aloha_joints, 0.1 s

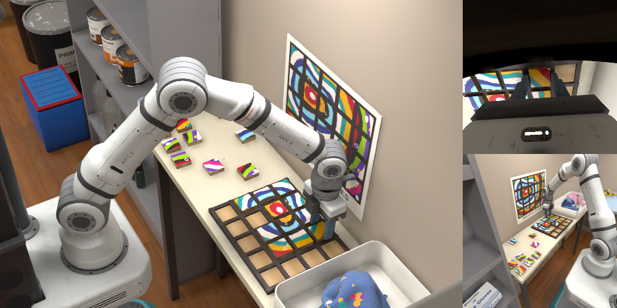R joints 28 32 98 0 50 -26, 550 -258 833, 0 0 -100, -2 -100 0, 47. Torso joints 372. Camera -172 -1079 2057, 37 64 -68, 87 -50 0
[0.485, 0.553, 1.706, 0.001, 0.878, -0.461, 0.43, 0.372]

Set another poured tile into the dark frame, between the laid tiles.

[0.472, 0.526, 1.705, 0.001, 0.907, -0.448, 0.43, 0.372]
